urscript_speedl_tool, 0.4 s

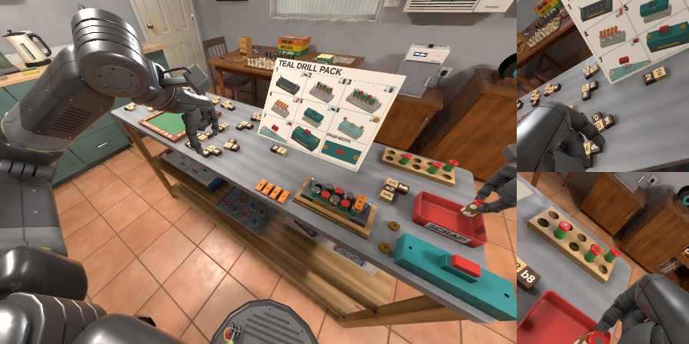R 479 340 209, -1 100 0, 56 0 83, 8, tips 15 30 124, 15 62 125, 7 45 62, -10 42 56, -22 42 51. L -134 246 346, 1 100 0, -31 0 -95, 39, tips 15 -9 124, 15 -84 125, 6 -43 74, -10 -40 66, -21 -39 60. Base. Head 18 40. Camera 417, -3 73 68, 100 4 0

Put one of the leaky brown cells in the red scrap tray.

speedl(in_tool([-0.025, 0.005, 0.014, 0.00, 0.01, 0.03]), a=5) # right
rq_move(255) # right
set_thumb([0.000, 0.000, 0.000]) # right
set_index([0.000, 0.000, 0.000]) # right
set_middle([0.000, 0.000, 0.000]) # right
set_ring([0.000, 0.000, 0.000]) # right
set_little([0.000, 0.000, 0.000]) # right
speedl(in_tool([0.000, 0.000, 0.000, 0.00, 0.00, 0.00]), a=5) # left
rq_move(151) # left
set_thumb([0.000, 0.000, 0.000]) # left
set_index([0.000, 0.000, 0.000]) # left
set_middle([0.000, 0.000, 0.000]) # left
set_ring([0.000, 0.000, 0.000]) # left
set_little([0.000, 0.000, 0.000]) # left
set_base([0.000, 0.000, 0.000])
set_head([0.00, 0.00])
